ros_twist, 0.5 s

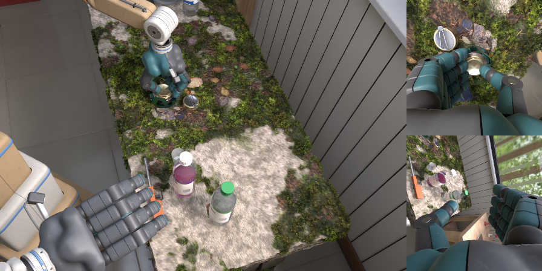R 580 -2 365, 32 88 -34, 47 16 87, 79, tips 0 -54 181, 43 51 184, 14 51 184, -14 51 184, -43 51 184. L 354 497 67, 0 1 -100, -59 -80 -1, 25, tips 0 26 180, 43 -25 183, 14 -25 183, -14 -25 183, -43 -25 183. Camera 781 -204 1094, -19 49 -85, 89 45 7

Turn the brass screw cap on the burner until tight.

right_twist: {linear: {x: 0.000, y: -0.001, z: 0.000}, angular: {x: 0.00, y: 0.00, z: 0.00}}
right_gripper: {position: 0.080}
right_thumb: {thumb_x: 0.000, thumb_y: 0.000, thumb_z: 0.000}
right_index: {index_x: 0.000, index_y: 0.000, index_z: 0.000}
right_middle: {middle_x: 0.000, middle_y: 0.000, middle_z: 0.000}
right_ring: {ring_x: 0.000, ring_y: 0.000, ring_z: 0.000}
right_little: {little_x: 0.000, little_y: 0.000, little_z: 0.000}
left_twist: {linear: {x: -0.002, y: -0.001, z: 0.067}, angular: {x: 0.00, y: 0.00, z: 0.00}}
left_gripper: {position: 0.043}
left_thumb: {thumb_x: 0.000, thumb_y: 0.015, thumb_z: 0.000}
left_index: {index_x: 0.000, index_y: -0.013, index_z: 0.000}
left_middle: {middle_x: 0.000, middle_y: -0.015, middle_z: 0.000}
left_ring: {ring_x: 0.000, ring_y: -0.015, ring_z: 0.000}
left_little: {little_x: 0.000, little_y: -0.013, little_z: 0.000}
